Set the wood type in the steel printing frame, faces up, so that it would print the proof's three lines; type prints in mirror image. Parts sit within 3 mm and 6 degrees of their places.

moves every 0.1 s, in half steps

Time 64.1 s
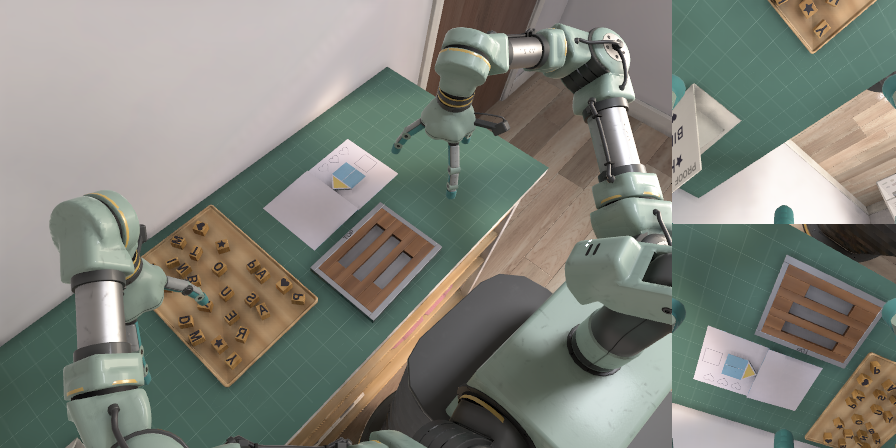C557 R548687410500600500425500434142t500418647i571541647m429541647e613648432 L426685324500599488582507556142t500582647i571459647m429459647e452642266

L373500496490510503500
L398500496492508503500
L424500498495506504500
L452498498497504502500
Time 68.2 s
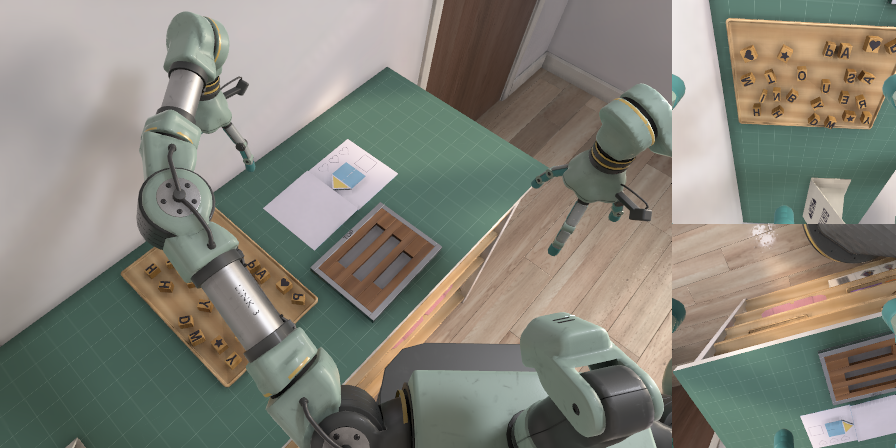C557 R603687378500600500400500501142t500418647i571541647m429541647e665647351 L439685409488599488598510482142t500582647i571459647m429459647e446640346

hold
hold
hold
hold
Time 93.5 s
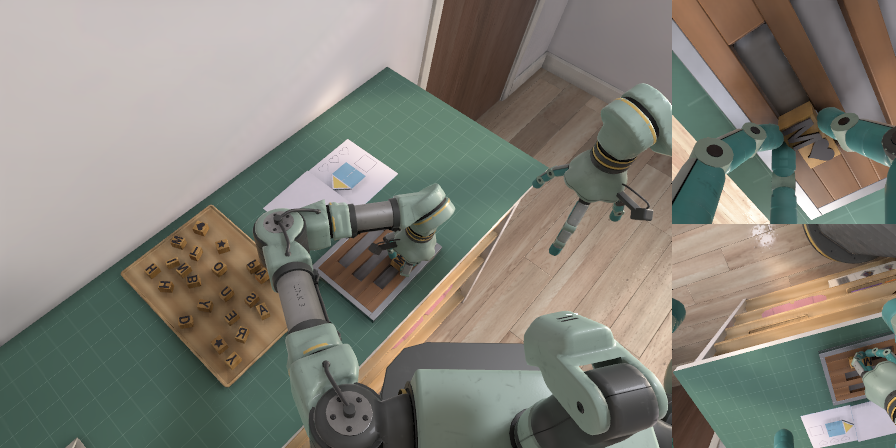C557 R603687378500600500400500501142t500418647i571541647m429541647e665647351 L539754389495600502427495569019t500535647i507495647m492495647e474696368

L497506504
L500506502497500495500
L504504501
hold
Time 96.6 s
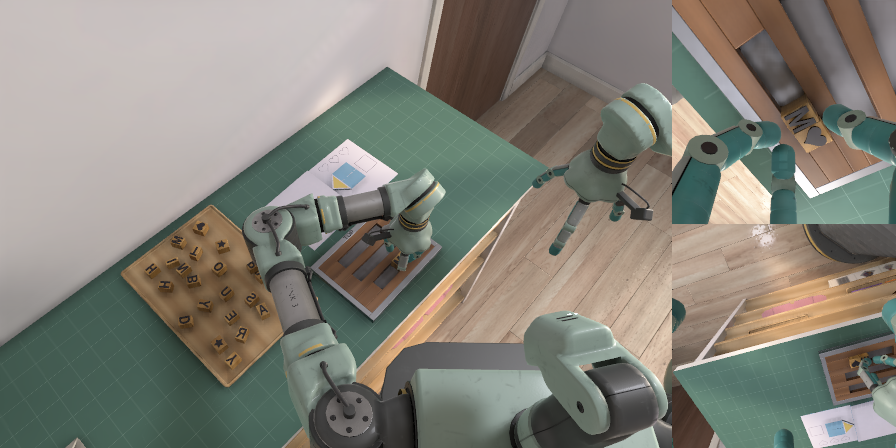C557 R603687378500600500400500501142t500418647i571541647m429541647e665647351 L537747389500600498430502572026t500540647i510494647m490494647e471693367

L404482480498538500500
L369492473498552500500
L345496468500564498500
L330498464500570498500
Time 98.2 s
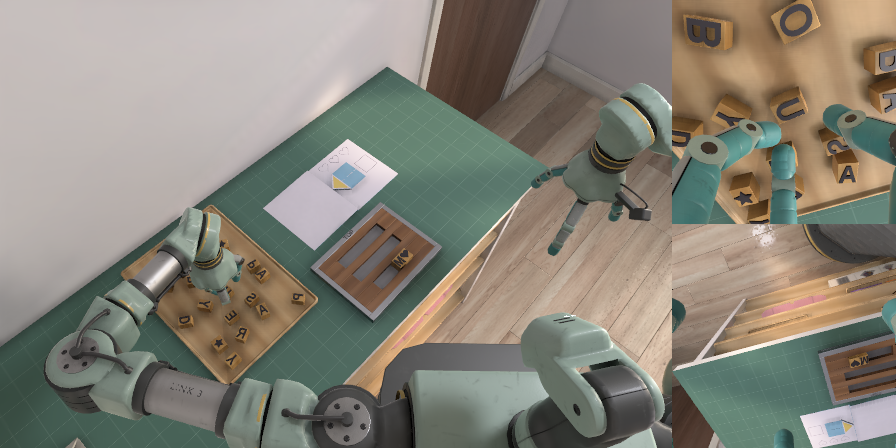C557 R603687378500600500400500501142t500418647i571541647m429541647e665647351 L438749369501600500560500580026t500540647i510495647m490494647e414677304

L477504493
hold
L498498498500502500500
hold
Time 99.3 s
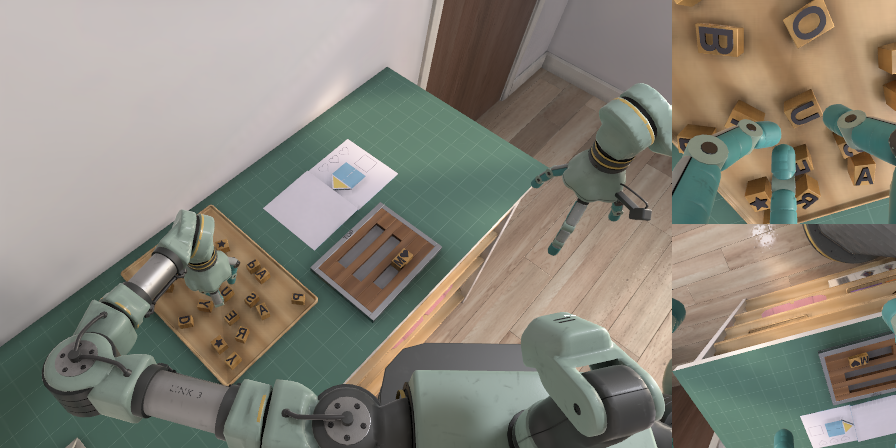C557 R603687378500600500400500501142t500418647i571541647m429541647e665647351 L436750368500600500563500578026t500540647i510495647m490494647e414677303

hold
hold
L502508500502504500500
L502518502502508500500
L502526502
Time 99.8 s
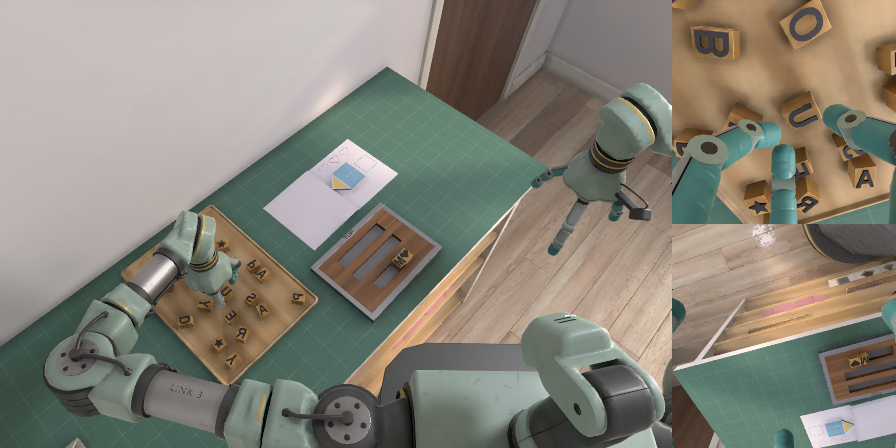C557 R603687378500600500400500501142t500418647i571541647m429541647e665647351 L436751369500600500564500577026t500540647i510495647m490494647e414678303

L502526500
L502522498
L502516498
L502508498
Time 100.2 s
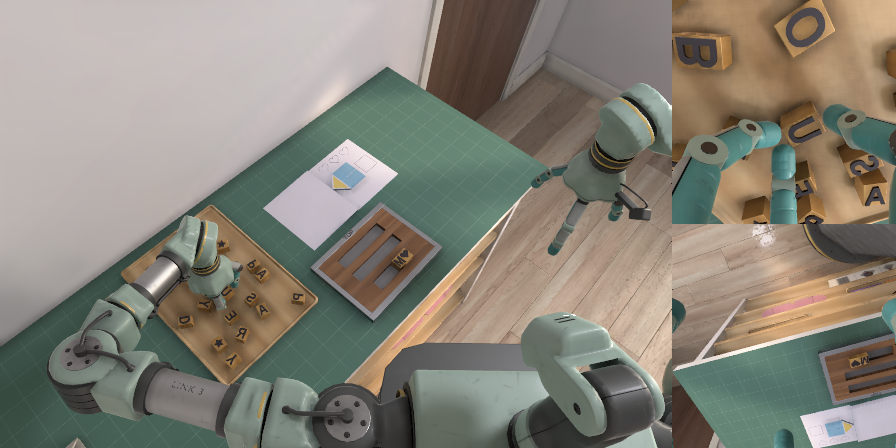C557 R603687378500600500400500501142t500418647i571541647m429541647e665647351 L436756369500600500565500576026t500540647i510495647m490494647e414679304

hold
hold
hold
Lt500494500i497501500m503502500
hold
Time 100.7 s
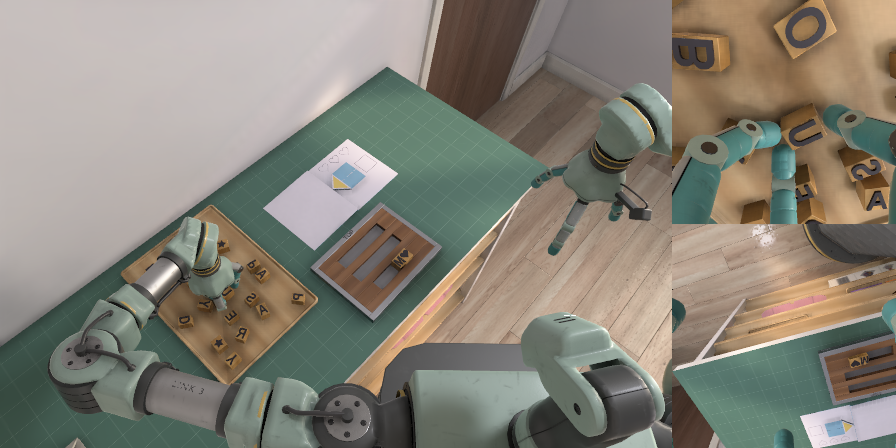C557 R603687378500600500400500501142t500418647i571541647m429541647e665647351 L436756369500600500565500576025t500539647i510495647m490494647e414679304

hold
Lt500496500i497502499m503502499
Lt500494499i497503498m503504498
Lt500492498i496505497m504505497
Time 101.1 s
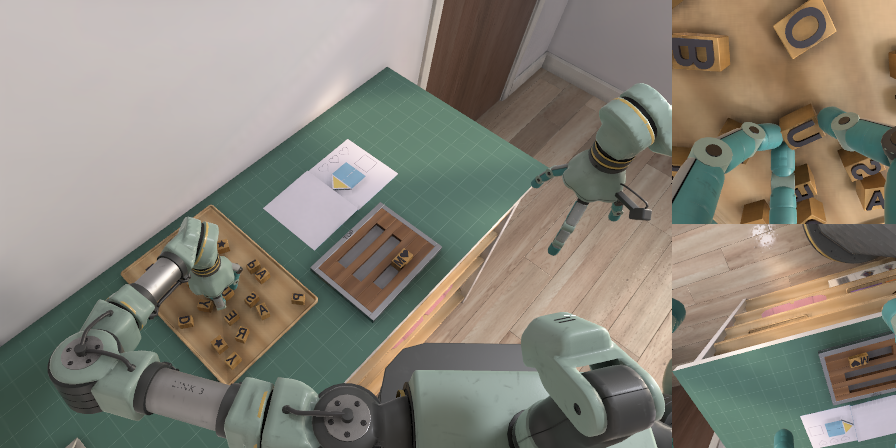C557 R603687378500600500400500501142t500418647i571541647m429541647e665647351 L436756369500600500565500576020t500535647i508495647m492495647e414679304

Lt500490498i495505497m504506497
Lt500489497i495506496
Li496507496m503507496
hold
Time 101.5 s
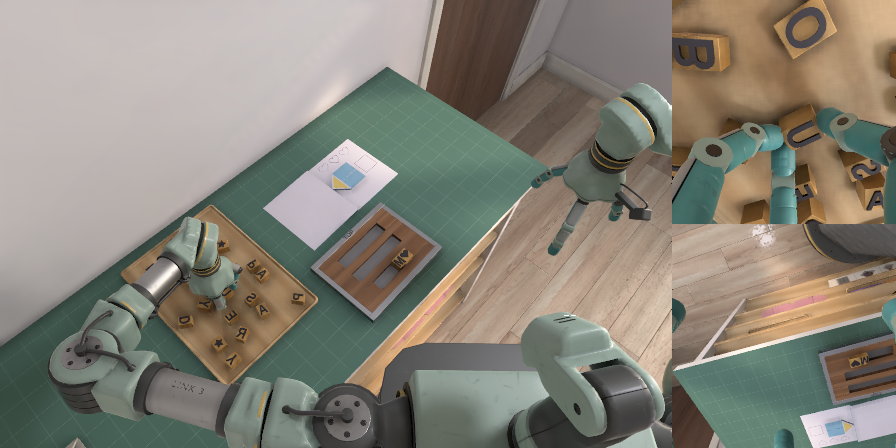C557 R603687378500600500400500501142t500418647i571541647m429541647e665647351 L436756369500600500565500576019t500535647i507495646m492495647e414679304

hold
L501486496
L501474496
L500460498
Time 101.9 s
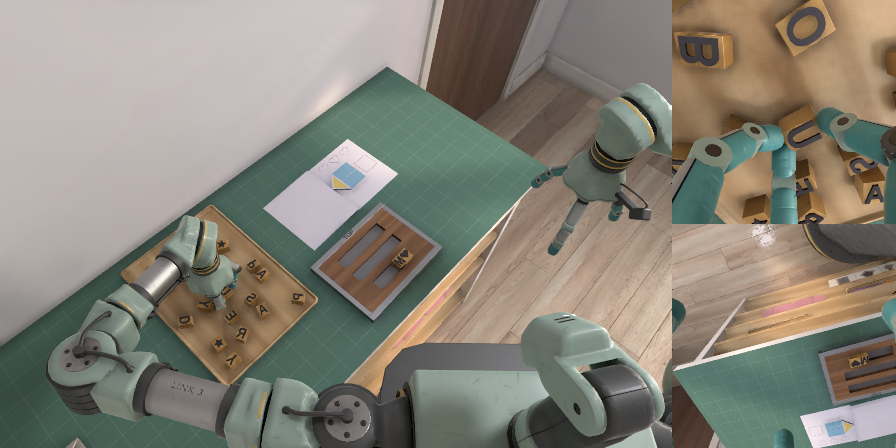C557 R603687378500600500400500501142t500418647i571541647m429541647e665647351 L436754369500600500565500576019t500535647i507495646m492495646e414679304

L504454499
L516452501500494500500
L532456503500486502500
L562468507502474502500
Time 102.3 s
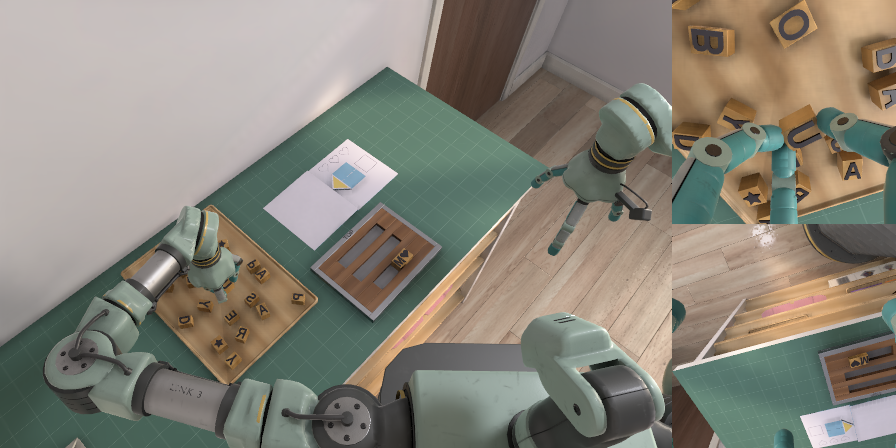C557 R603687378500600500400500501142t500418647i571541647m429541647e665647351 L439747369500600500562500579019t500535647i507495646m492495646e414677303

L594480511502460502500
L627490516504446503500e524500581
L651496521504434503500e538508604
L665496524505428503500e550514621
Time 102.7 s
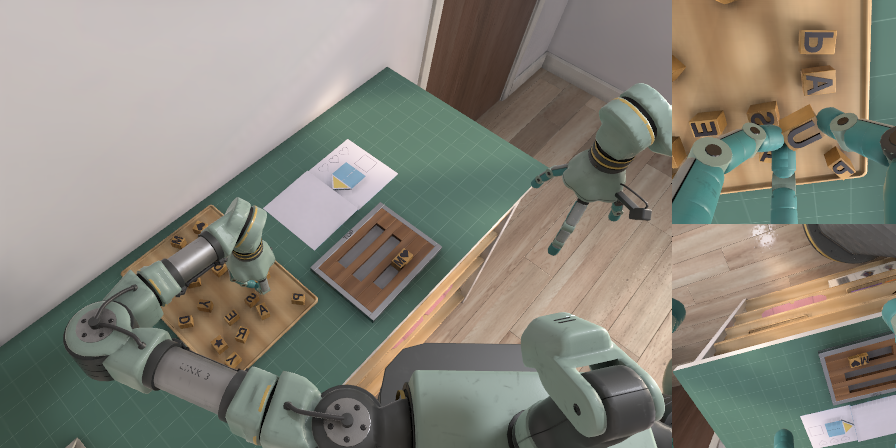C557 R603687378500600500400500501142t500418647i571541647m429541647e665647351 L460745373497600502533499594019t500535647i507495646m492495646e417677315

L669498523506426501500e565520630
L669498523508426500500e580528633
L669498523508424500500e595530634
L669498523508424500500
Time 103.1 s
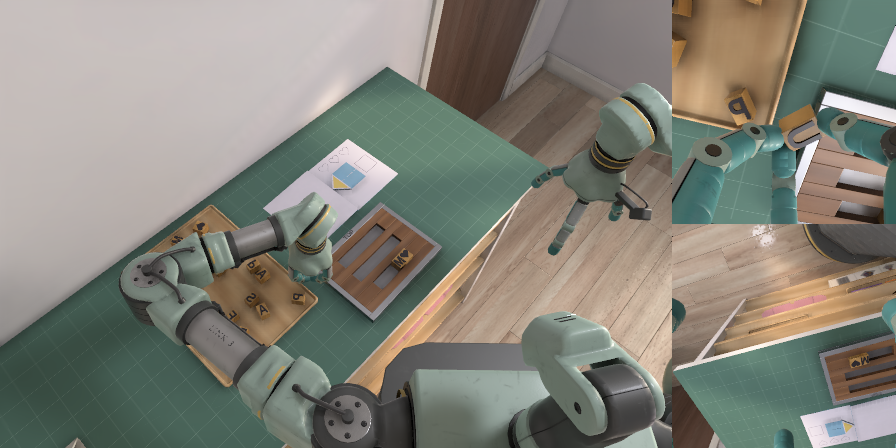C557 R603687378500600500400500501142t500418647i571541647m429541647e665647351 L489746378495600505490495599019t500535647i507495646m492495646e429682337

L669500523508424500500
L667504523508426500500
L661508521509428498500
L645510520509436498500
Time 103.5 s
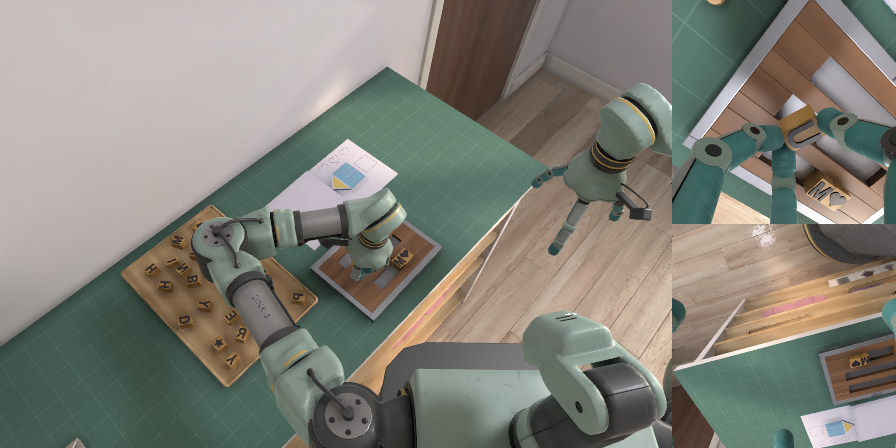C557 R603687378500600500400500501142t500418647i571541647m429541647e665647351 L518747382493599507449490585019t500535647i507495646m492495646e451688358

L623512516509444498500
L596510512506458499500
L570510508506468499500
L542508505504480499500e543502517
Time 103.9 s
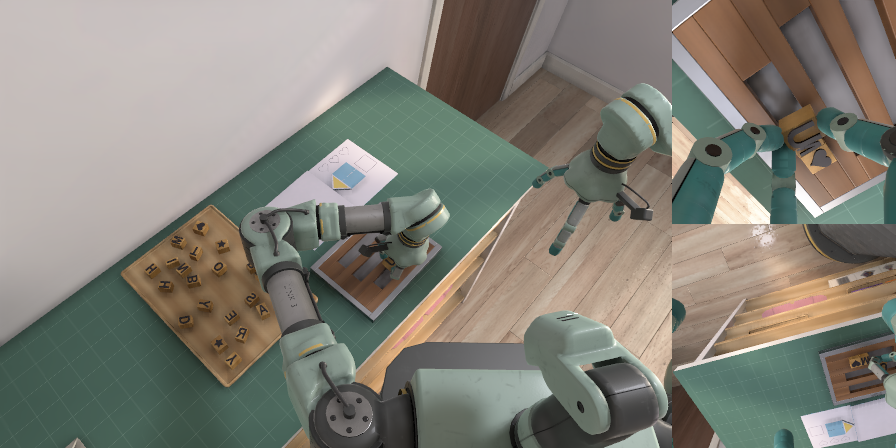C557 R603687378500600500400500501142t500418647i571541647m429541647e665647351 L534749385491599508429488569019t500535647i507495646m492495646e469692367

L520506500e523496509
L506500499e509488506
Le504494503
hold
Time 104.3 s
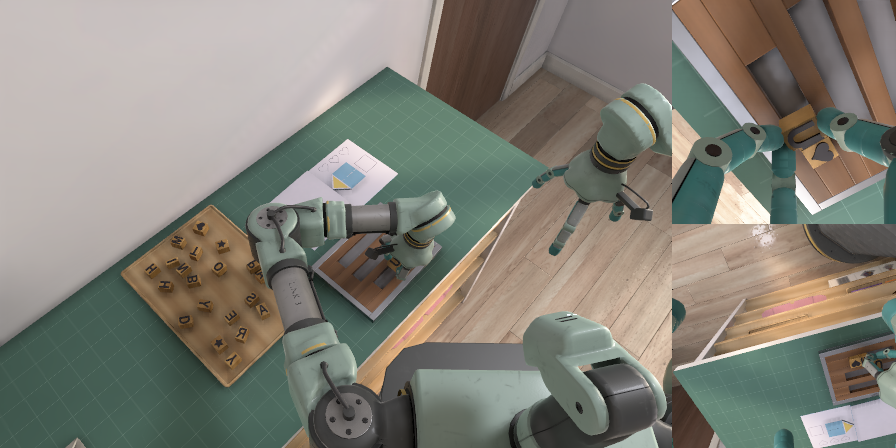C557 R603687378500600500400500501142t500418647i571541647m429541647e665647351 L536750385491599509427487567019t500535647i507495646m492495646e472691368

hold
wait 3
L496500497
hold
hold
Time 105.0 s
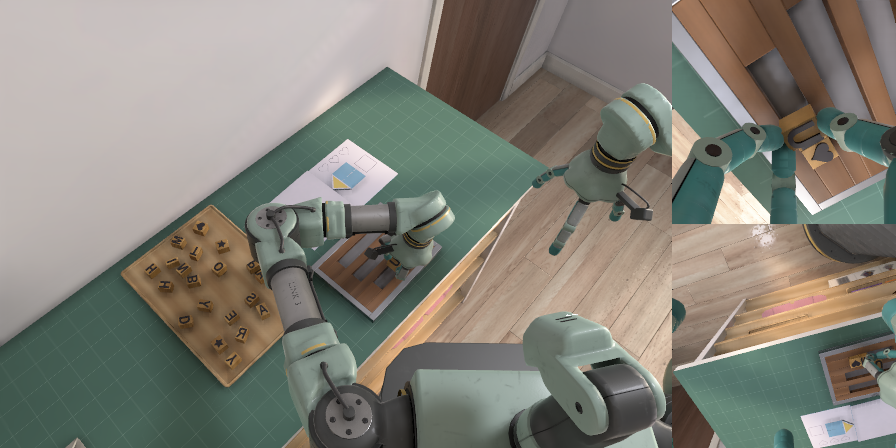C557 R603687378500600500400500501142t500418647i571541647m429541647e665647351 L536750385491599509427488567019t500535647i507495646m492495646e472691368

hold
L499508496501498504500
L499518496503498507500
L499524496
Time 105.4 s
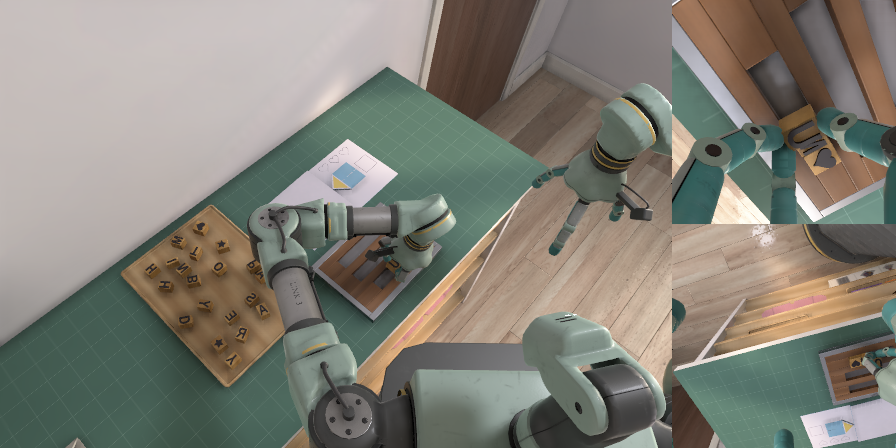C557 R603687378500600500400500501142t500418647i571541647m429541647e665647351 L535752385489599509427485567019t500535647i507495646m492495646e473692368

L498520498
L501512496e504498501
Le502490502
L498498498493500492500
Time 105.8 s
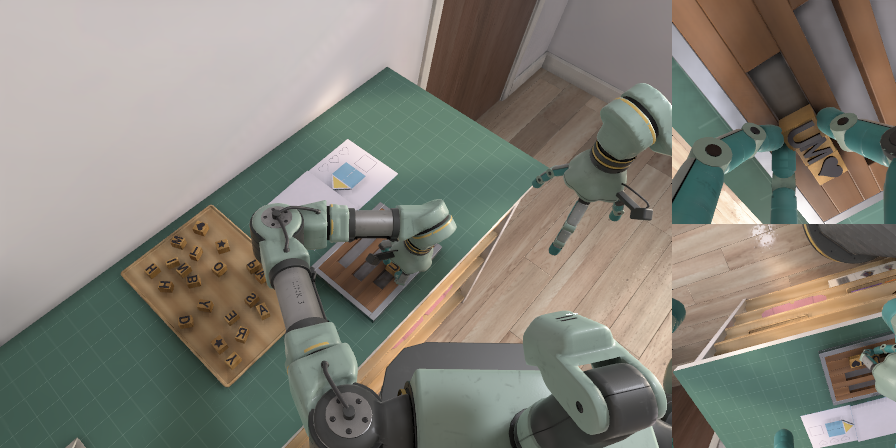C557 R603687378500600500400500501142t500418647i571541647m429541647e665647351 L536754385488599510427485567019t500535647i507495646m492495646e473692368

L496498501487500485500
L493502505485500483500
L495506503490500488500
L500506502
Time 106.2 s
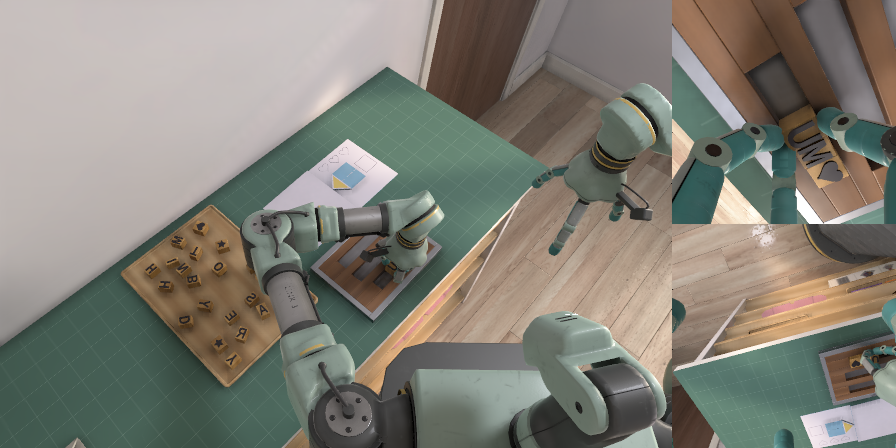C557 R603687378500600500400500501142t500418647i571541647m429541647e665647351 L535755385496600502426496567019t500535647i507496646m492495646e470694366

L504502503498500498500
L504500501
hold
L501498496
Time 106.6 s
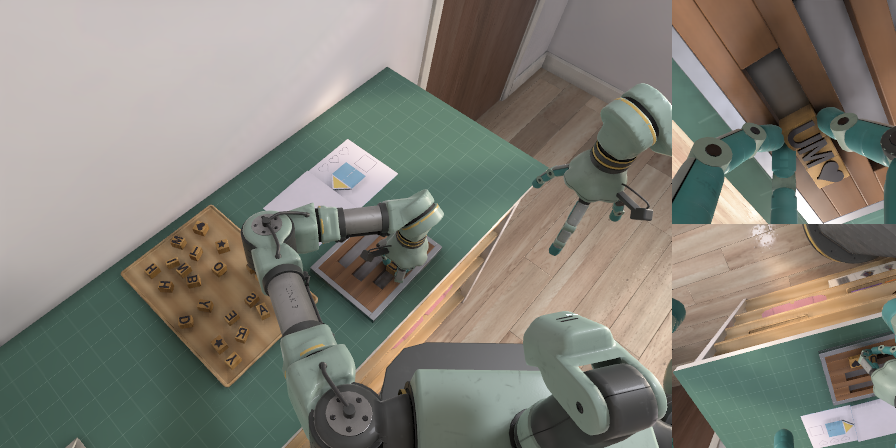C557 R603687378500600500400500501142t500418647i571541647m429541647e665647351 L536756386497600502426497567019t500535647i507496646m492496646e470695366

hold
hold
hold
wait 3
Lt500507500i503498500m497498500
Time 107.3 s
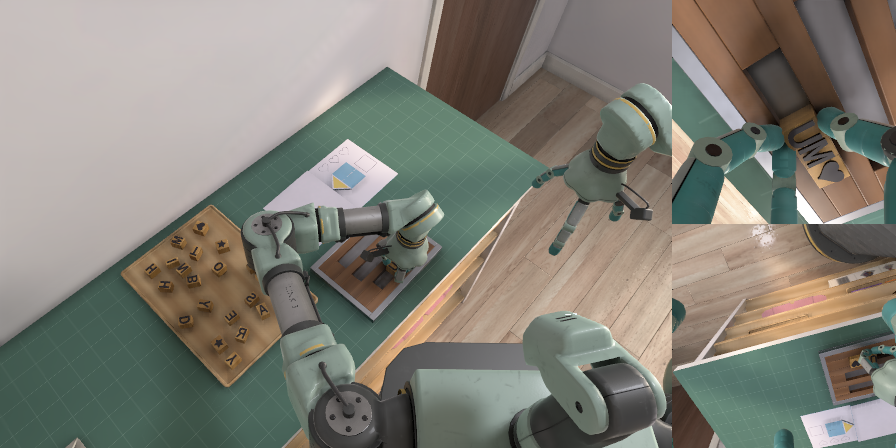C557 R603687378500600500400500501142t500418647i571541647m429541647e665647351 L536756386497600502426497567019t500535647i507496646m492496646e470695366

hold
Lt500507500
Lt500505499i504498500
Lt500500499i502499500
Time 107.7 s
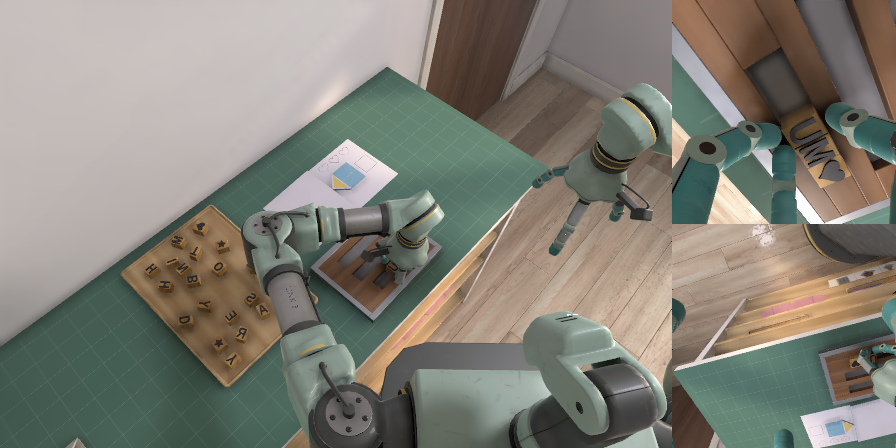C557 R603687378500600500400500501142t500418647i571541647m429541647e665647351 L536756385497600502426497567028t500542647i510494646m489494646e470695366

Lt500498500i501500501
Lt500497500m501500500
hold
Lt500499500i499501500
Lt500499500
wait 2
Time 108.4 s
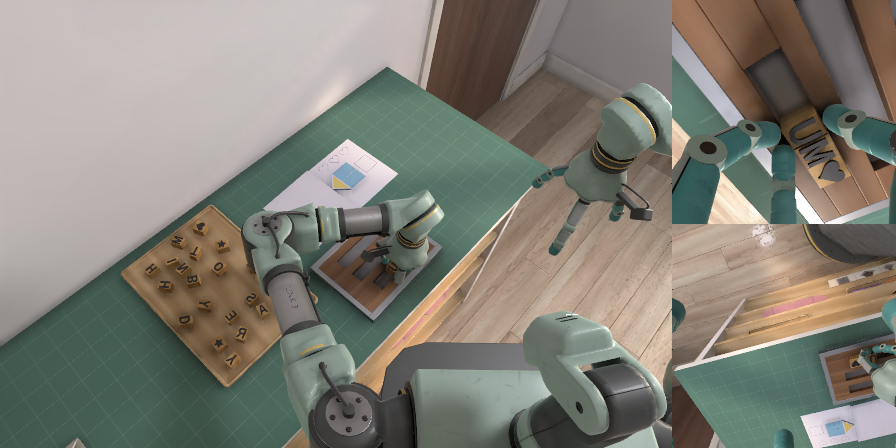C557 R603687378500600500400500501142t500418647i571541647m429541647e665647351 L536756385497600502426497567026t500540646i510494647m490494646e470695366

L500488498
L501476496
L501462496
L496456497
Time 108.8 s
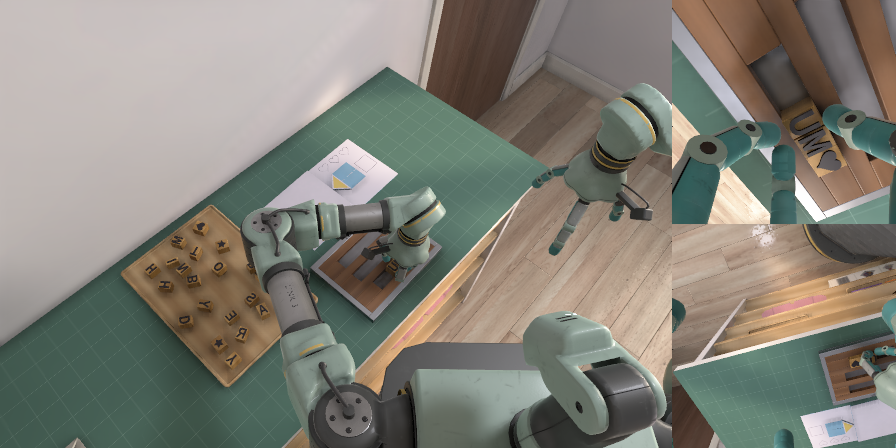C557 R603687378500600500400500501142t500418647i571541647m429541647e665647351 L536752385497600502426497568026t500540646i510494647m490494646e470693367

L486456499500498500500
L469462504
L439472508500494500500
L410482512500492500500
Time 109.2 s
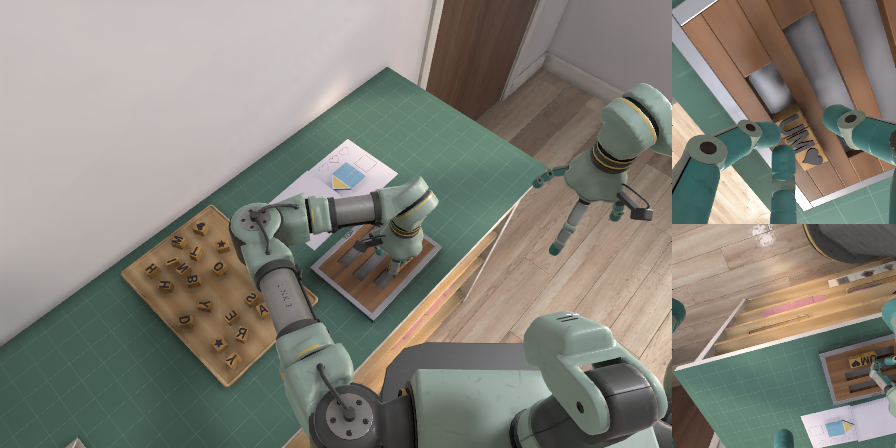C557 R603687378500600500400500501142t500418647i571541647m429541647e665647351 L530746386497600502425497566026t500540646i510494647m490494646e466688366

L376490515500488500500
L355494519500486498500
L341496520500484498500
L336498521500484498500
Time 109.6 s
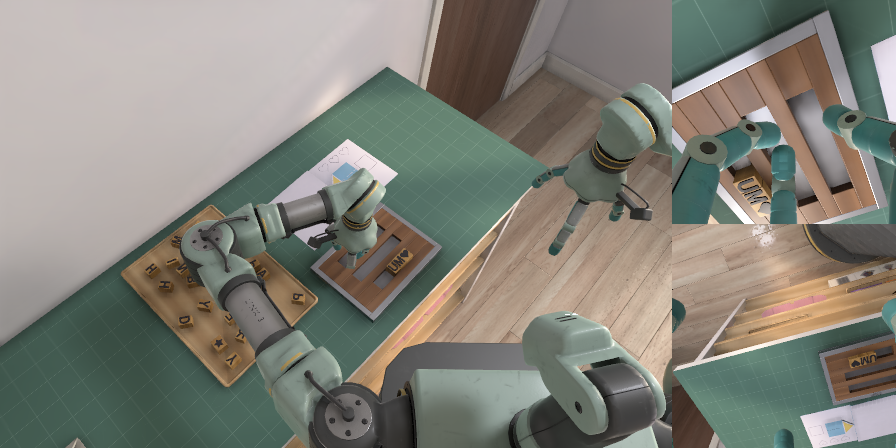C557 R603687378500600500400500501142t500418647i571541647m429541647e665647351 L505745390498600502420497559026t500540646i510494647m490494646e448686355

L336498523500484500500
L336498523498484500500
L336496523500484500500
L336496521500484500500
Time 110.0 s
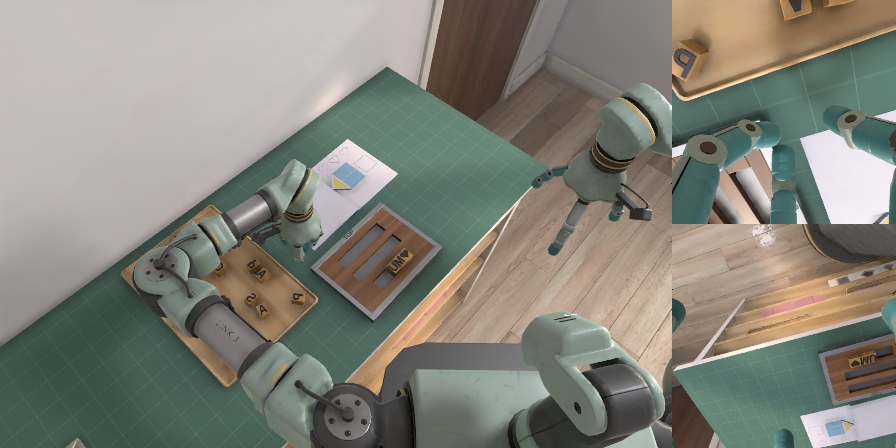C557 R603687378500600500400500501142t500418647i571541647m429541647e665647351 L477745394499600501414498551026t500540646i510494647m490494646e433684341

L336496521500486500500
L338496521500486500500
L338498521500484500500
L338500521500484500500
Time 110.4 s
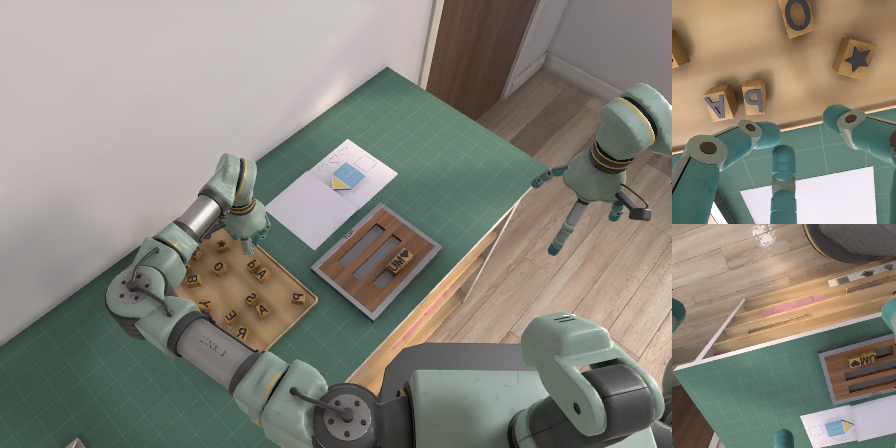C557 R603687378500600500400500501142t500418647i571541647m429541647e665647351 L448746398499600500410499543026t500540646i510494647m490494646e425682331

L340504522500484500500
L346506521500486500500
L363508518500486500500
L383510514502488500500
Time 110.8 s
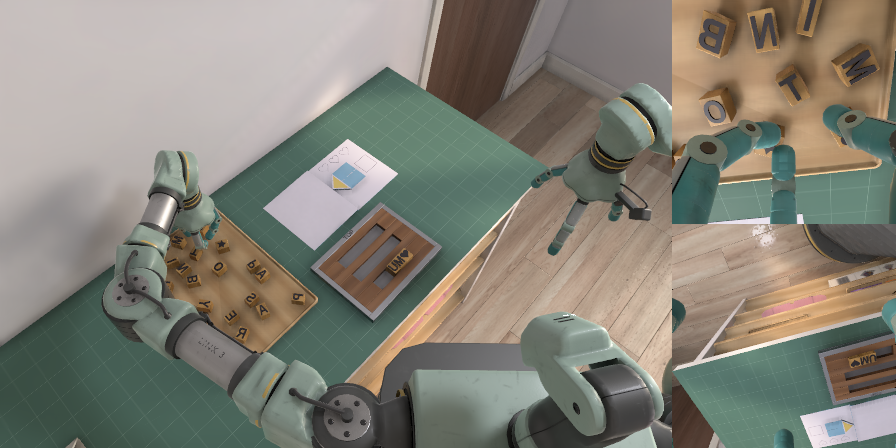C557 R603687378500600500400500501142t500418647i571541647m429541647e665647351 L422747401501600500406501535026t500540646i510494647m490494646e425682330

L410510510502490502500
L435510507
L462506504500496502500
L479502502
